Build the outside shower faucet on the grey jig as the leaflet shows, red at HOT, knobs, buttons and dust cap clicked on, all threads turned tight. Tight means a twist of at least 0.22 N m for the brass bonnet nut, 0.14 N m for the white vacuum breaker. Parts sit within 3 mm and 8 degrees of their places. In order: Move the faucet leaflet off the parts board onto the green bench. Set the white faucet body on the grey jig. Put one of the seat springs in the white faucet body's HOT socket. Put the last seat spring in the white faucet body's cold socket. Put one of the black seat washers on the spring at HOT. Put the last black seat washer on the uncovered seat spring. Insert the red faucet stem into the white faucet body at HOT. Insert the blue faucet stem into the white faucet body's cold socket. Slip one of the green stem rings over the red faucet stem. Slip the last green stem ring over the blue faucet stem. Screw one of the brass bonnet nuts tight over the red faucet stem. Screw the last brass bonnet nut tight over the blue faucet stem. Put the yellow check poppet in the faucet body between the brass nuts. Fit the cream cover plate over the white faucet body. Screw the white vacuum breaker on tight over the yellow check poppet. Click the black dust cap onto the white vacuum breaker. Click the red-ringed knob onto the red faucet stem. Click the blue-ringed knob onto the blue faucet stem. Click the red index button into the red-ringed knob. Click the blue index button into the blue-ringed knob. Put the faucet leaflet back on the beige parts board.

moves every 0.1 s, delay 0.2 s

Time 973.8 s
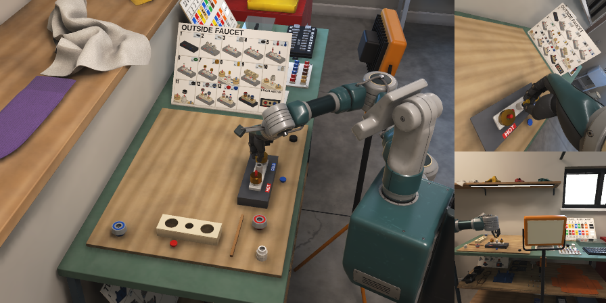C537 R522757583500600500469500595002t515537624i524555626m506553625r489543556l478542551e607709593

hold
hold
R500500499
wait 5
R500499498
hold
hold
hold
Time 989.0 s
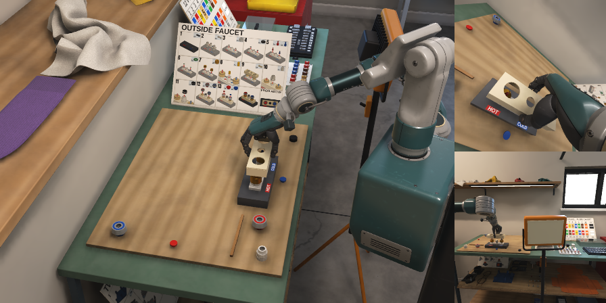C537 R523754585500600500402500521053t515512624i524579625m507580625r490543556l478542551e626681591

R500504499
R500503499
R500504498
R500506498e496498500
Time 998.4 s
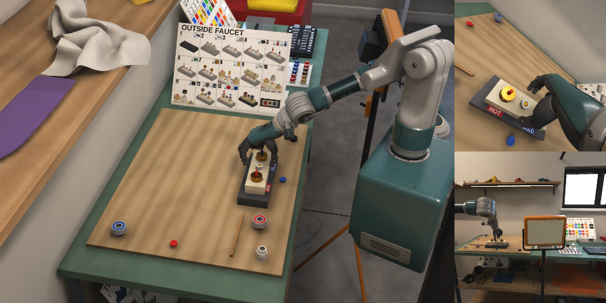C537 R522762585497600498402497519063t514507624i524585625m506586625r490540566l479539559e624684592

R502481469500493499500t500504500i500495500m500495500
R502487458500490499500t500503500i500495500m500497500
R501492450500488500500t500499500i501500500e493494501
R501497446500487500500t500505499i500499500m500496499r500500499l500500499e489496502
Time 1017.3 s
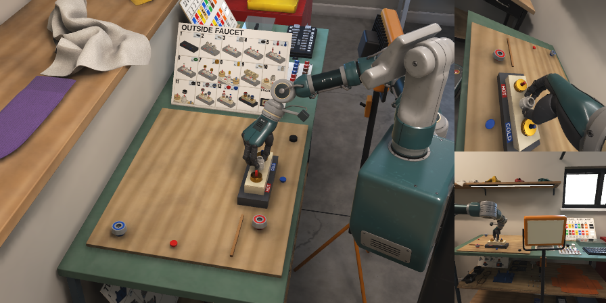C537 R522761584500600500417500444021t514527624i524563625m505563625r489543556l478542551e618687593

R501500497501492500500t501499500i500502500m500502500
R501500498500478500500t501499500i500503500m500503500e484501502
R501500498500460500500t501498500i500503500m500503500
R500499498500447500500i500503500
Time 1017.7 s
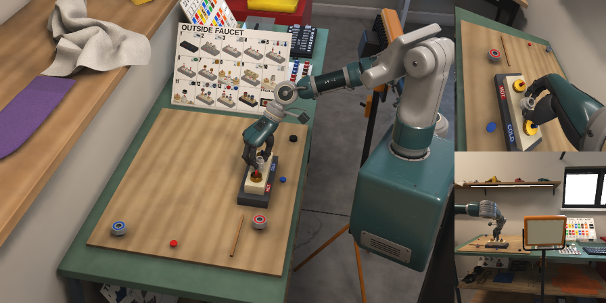C537 R522762584500600500422500437026t514525624i524565625m505565625r489543556l478542551e616687593

R500499497500442499500m500502500
R501499498500441499500t501500500m500502500r500499502l500499501
R502499498500440499500t501501500i500501500m501502500r500498506l501498505
R502498498500440499500r500499505l500498504
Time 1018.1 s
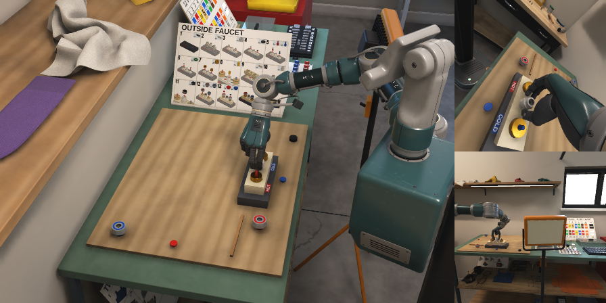C537 R522762584499600501487501401030t514523624i524568625m505568625r490543556l478542551e598690592

R501498498500441498500l501498505
R501499499500441498500r500500502l501499504e457496487
R501499499500441499500r500500502l501499502
R501498500501441499500r500500502l500500502
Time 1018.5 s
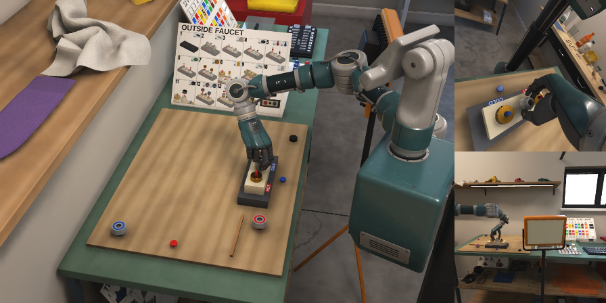C537 R523762583499600500564500423031t515523624i524569625m506569625r490542562l479539557e580690588

R502499500501441499500t499501500l500500501
R501499500501441499500r500499501
R501499500501441499500
R500499500501441499500t500502500r500499501e501484500
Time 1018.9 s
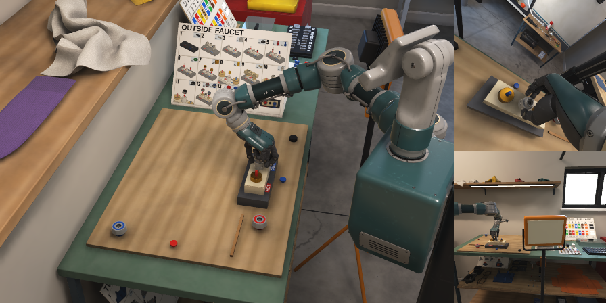C537 R523762584499600499600501494031t515523625i524569625m506569625r490541564l478539559e574686586

R501499500501441499500
R500499500500441500500
R500499500500441500500
R500500500500442500500
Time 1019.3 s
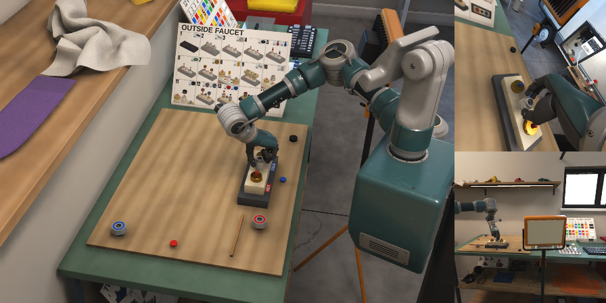C537 R523762584500600500572500569030t515524625i524569625m506569625r490540565l478539559e577680587

R500500499500442499500t499501499
R500500498500442499500e547499512
R499500498500441500500
R500500499499441500500t499502499e561512508
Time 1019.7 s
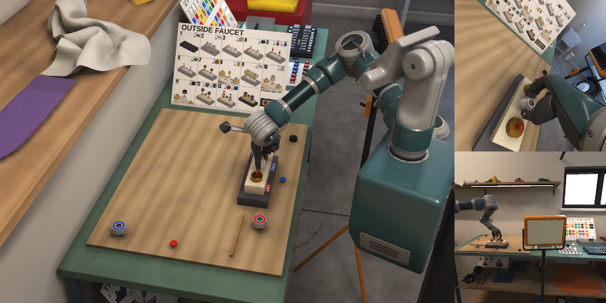C537 R523762584501600500499500600030t516524624i524569625m506569625r490540565l478539559e591677591

R499500499499441500500t499501500
R499500499500447501500e557514501
R499499498500455501500t500500501
R499499499500468501500t500499500i500496500m500495500r500500501l500500501e529507498
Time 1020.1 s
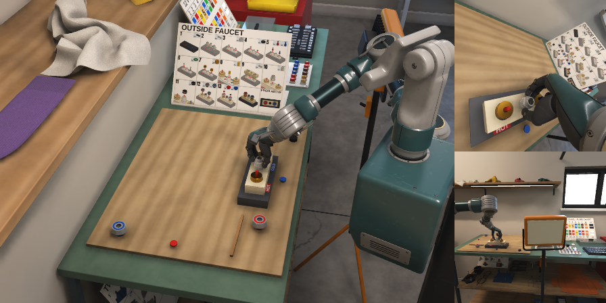C537 R523762584501600501428500569029t515524624i524569625m506569625r490540565l478539559e613681593

R499498500499483501500
R500500499499494501500i500496500m500495500r500500501
Ri500496500m500495500
Ri500496500m500495500
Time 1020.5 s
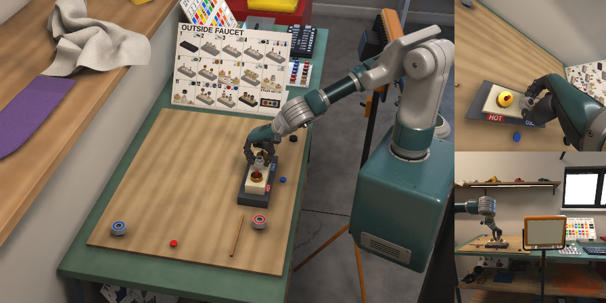C537 R522762585500600500411500545026t514523624i524565625m506564625r490540566l478539560e620682592

R500499499500500500500i500496500m500499500
Rt501501500i499500500m500499499
Rt501508499i499498499m500496498r500500499l501500499
R501500498500502500500t501513498i499496499m500494498r500500497l501500497
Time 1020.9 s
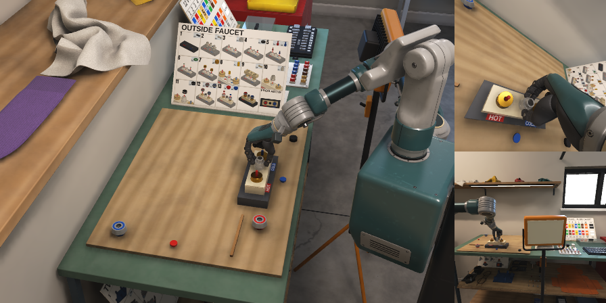C537 R522762585500600500410499545024t515523624i524562625m506562626r490540566l478539560e620682592

R501499498500509500500i499495499m500494498
R501499499500519500500t501512497i499493498m500493497r500500497l501501497
R501499499500535500500m499492497r500500497l501501497
R501499499501550500500
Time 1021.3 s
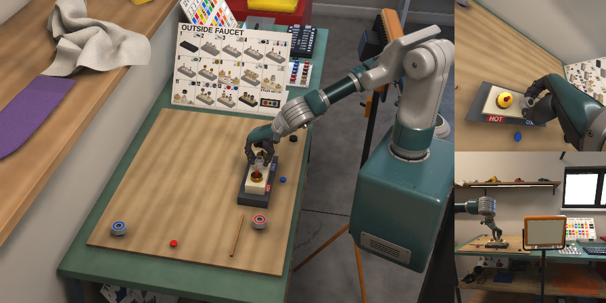C537 R522762585500600500417500555022t514526624i524562625m507562625r490540563l479539557e618683593

R501499499501557501500r500500497l500500498e449503500
R501499499501558501500t501514497r500501497l500500498
R501498499501558500500t502515497i499493498m500492497l500500498
R501498498501559499500t502517496i498492498m500491497r500501498l500501498
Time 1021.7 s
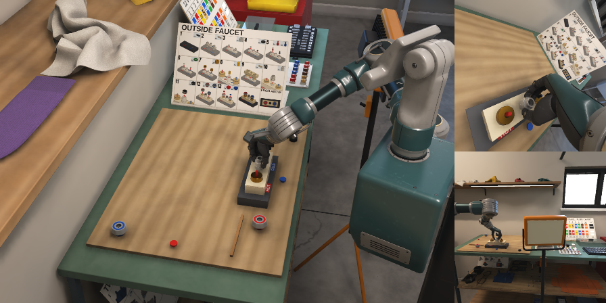C537 R523762585499600500474500597021t514525624i524562625m506561625r490540559l479540554e601684593

R501498498501559500500r500501498
R501499497500559500500m500491496e459500490
R502499497500558500500r500501499l500501499
R501498497500558500500
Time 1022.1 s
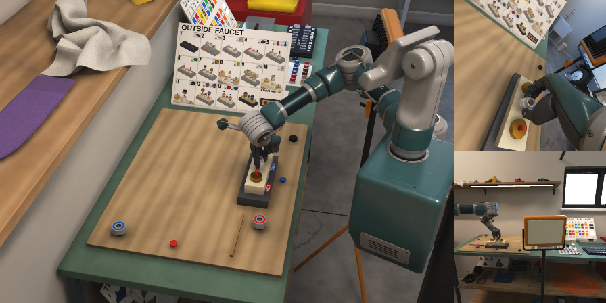C537 R523762584499600500553500585021t514526624i523562626m506561626r490542557l478541552e584688589

R501499498500559500500
R501499498500559500500
R501499498501558500500e483482494
R500499497501558501500
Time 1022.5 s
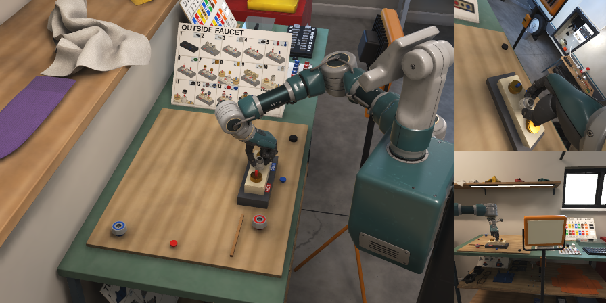C537 R523762584499600500598501519021t514525624i523562626m507561626r490542556l478542551e576692586

R499498498501558501500
R501501498500558501500e515508506
R501500499500558501500t501514496i499493497m499493497r499501499
R500499498501558501500t502516496i499492497m499492497
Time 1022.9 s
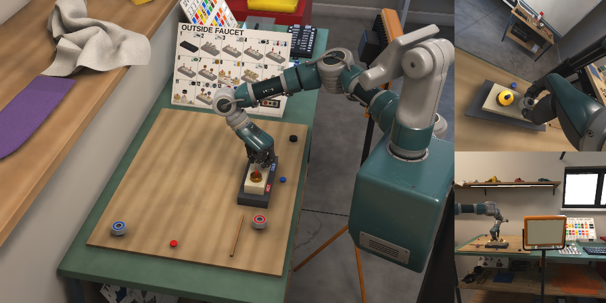C537 R523762583500600500582500442021t514525624i523562626m507561625r490542556l478542551e576688587

R500500498501558501500t502517495m499491496
R500500498501558501500
R500500498501558501500
R500500499501558501500
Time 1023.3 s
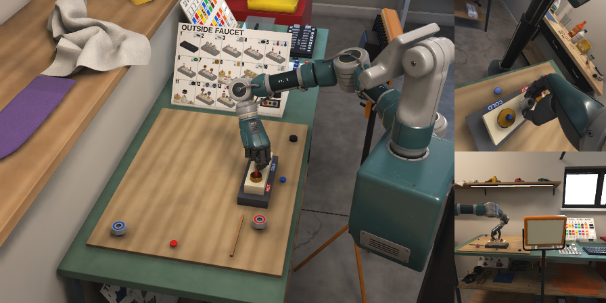C537 R522762583500600501514501401021t513525624i524561625m505561625r489543556l478542551e591689591

R500500499501558501500
R501500499501557502500
R501500499501548502500
R501500499501536501500t502513497i499494498m500493497
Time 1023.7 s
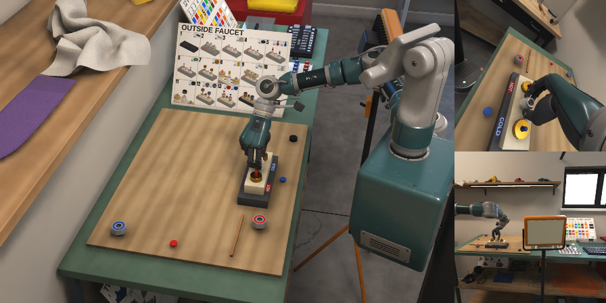C537 R522762584501600500439500421021t513526624i524561625m505561625r489543556l478542551e611688593

R500500498501521501500t501504499i500498499m500498499
Rt500499500i500501500m500501500
R501500498501497500500t500499500i500501500m500501500
R501500498501487500500t500498500i500502500m500502500
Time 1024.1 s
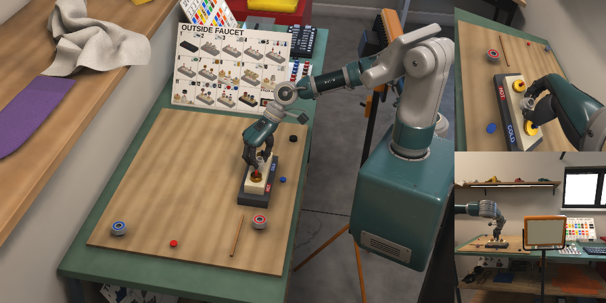C537 R522762584499600500415499447023t513524624i524562625m505562625r489543556l478542551e618687593

R501500498501470500500t500498500i500502500m500502500
R501500497500453499500t500497500i500503500m500502500
R501499497499444499500t500499500i500502500m500502500
R500499497499442499500t500501500
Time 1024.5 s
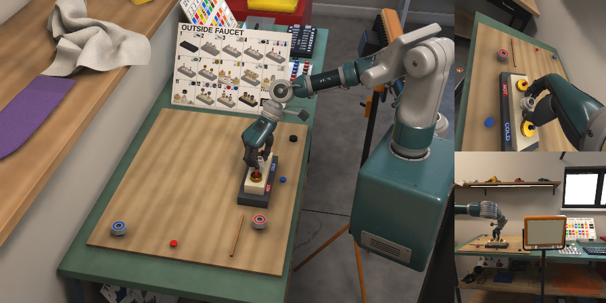C537 R522762584500600501440501420028t513522624i524565625m505565626r489543556l478542551e611689593

R501498498500441499500t501502500i500503500m500504500r500499504l500499503e446501494
R502498498500441499500t502502500
R502498499500442499500
R502498499500442499500m501501500r500500502l500500502
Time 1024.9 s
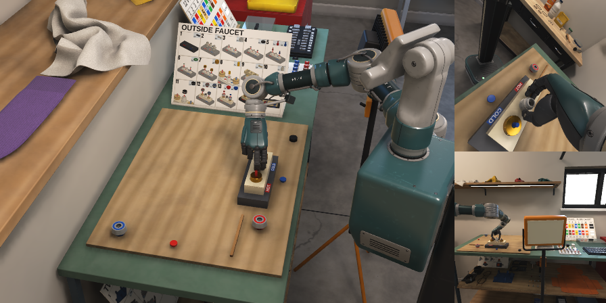C537 R522762583499600500517501402030t514523624i524568625m505568625r490542559l478541553e591690591

R501498499500442499500r500500502
R501498499501442499500t499502500
R501499499501442499500r500500502l501500501e476489491
R501499500501441499500t499503500r500499501
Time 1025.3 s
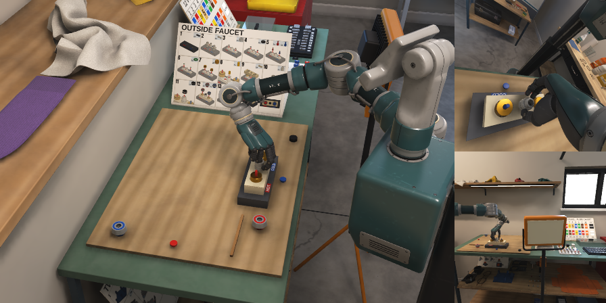C537 R523762583499600499583501444032t515523624i524569625m506569626r490542561l478541555e577689587

R501498500501441499500
R501499500501442499500r500499501l500499501
R500499500501442500500t499502500
R500499501500442500500
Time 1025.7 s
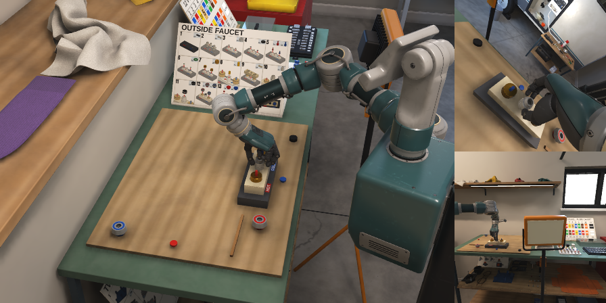C537 R523762584499600500598501521030t515524624i524569625m506569625r490541562l478540556e574684585

R500499500500442499500l501500500
R500499500500442499500
R500500499500442500500e528487508
R500500499500442500500e538493510
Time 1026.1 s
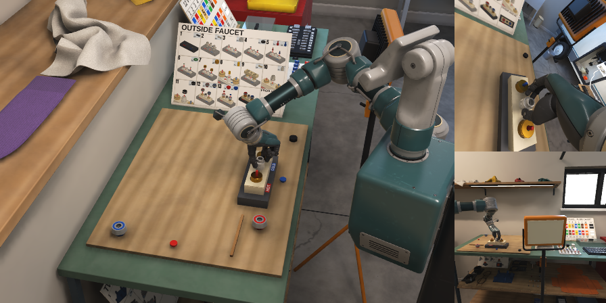C537 R523762584500600500552500585030t514524625i524569625m506569625r490541563l478540556e580679588

R500500499500442500500e548501511
R500500499500442500500
R500500499499442500500e560509507
R499499498499444500500e559515503
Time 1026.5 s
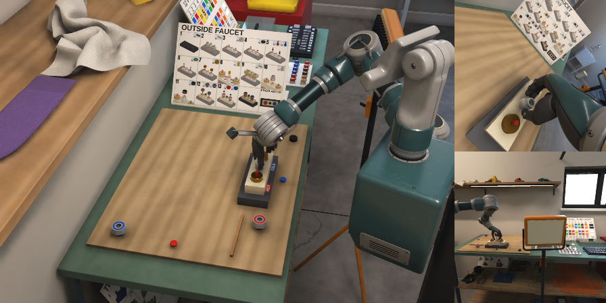C537 R523762585501600500474500597030t514524625i524569625m506569625r490541563l479540556e598678592

R499500499500451501500t500500499
R499499499500460502500t501503500i500498500m500497500r500500503l500499503
R499499499499476501500t501500500i500495500m500495500
R499499498499489501500t501499500m500495500
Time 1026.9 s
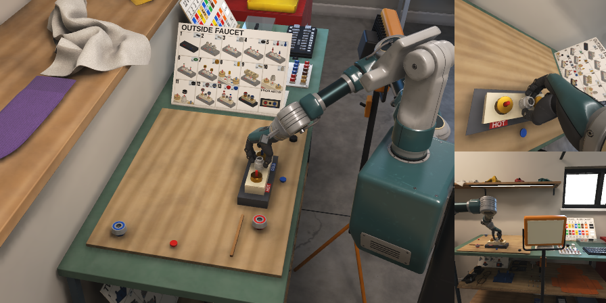C537 R523762585500600501419500558029t514525624i524569625m506569625r490540564l479539557e616681593

Ri500495500m500494500
Ri499495500m500494500
R501499499i499495500m500499500
R501499499500500500500t501505500i499499500m500498499
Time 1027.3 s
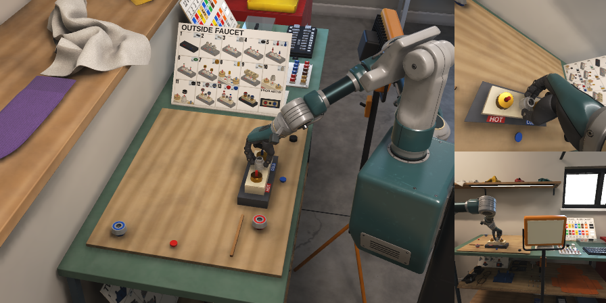C537 R522762585499600501413499550024t515523624i524563626m506563626r490541566l478539559e618681592

Rt501512498i499497499m500496498r500500498l501501498
Rt501514497i499496498m500494497r500500497
Rt501512497i499494498l501501497
Rt501513497i499492498m499492497r500500497
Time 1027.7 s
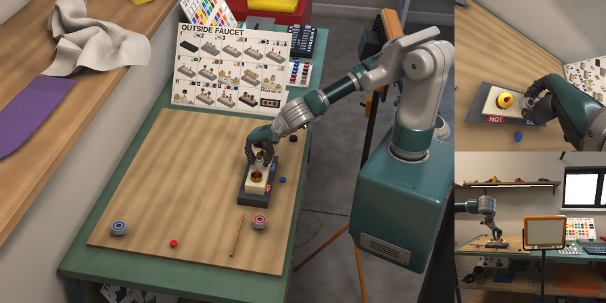C537 R522762585500600500413499550022t515526624i524563626m507562625r490541564l479540558e619681592

Rt501517495i499490497m499490496r500500497l500500498
R500499498500501500500t502519495i499489497m499489496l500500498
R501499498500506500500r500500497l500500498
R501499499500514500500t502520495l500501498
R501499499501525500500t502521494r500501497l500501498
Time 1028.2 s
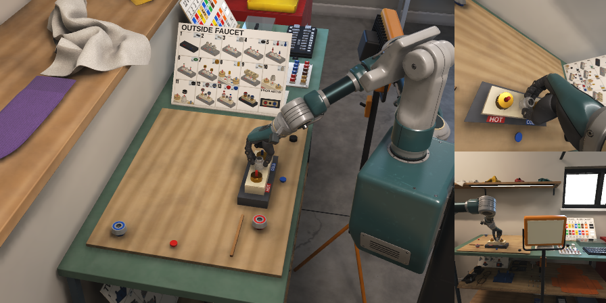C537 R522762585500600500415499552021t515526624i525562626m506562625r490541560l479540554e618681592

R501499499501537500500l500501498
R501499499501544501500i497489496m500489495r500501498l500501498
R501499499500546501500t502523493m500488495r500501498
R501499499500547500500t503525492i497488495m499487494
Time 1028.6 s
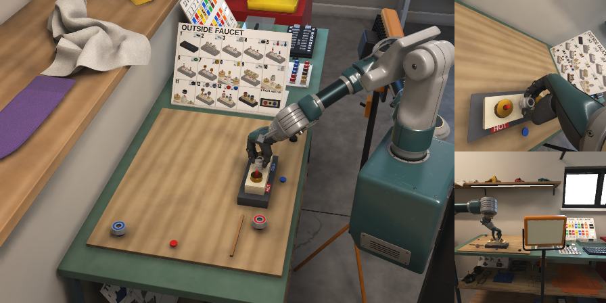C537 R523762585499600500447499585021t515526624i524562626m506562626r490541557l478541552e609683593

R502499499500547500500r500501499e456503495
R502499498501547500500i498488496
R502498498501546500500m500488495
R501499498501546500500
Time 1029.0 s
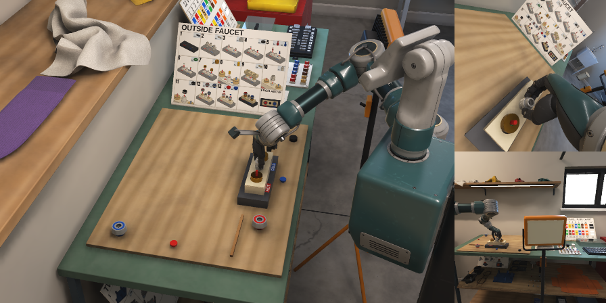C537 R523762585499600500509500600020t515526624i523562625m505561625r490542556l478542551e592684591

R501499498500545500500e471504493
R501499498500540500500
R501498498500533500500
R501499498500528500500
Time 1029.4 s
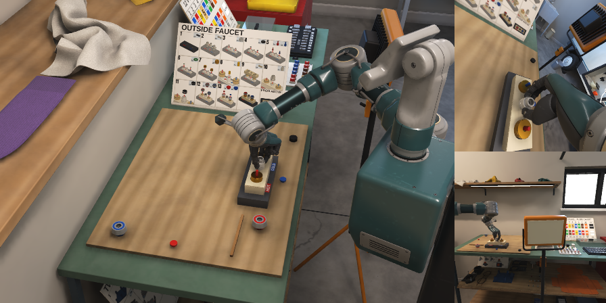C537 R523762584499600500564500576020t515527624i524562626m506562626r490543556l478542551e581687588

R501499498500526500500
R501499498500526500500
R501499498501526500500
R501499497501526500500
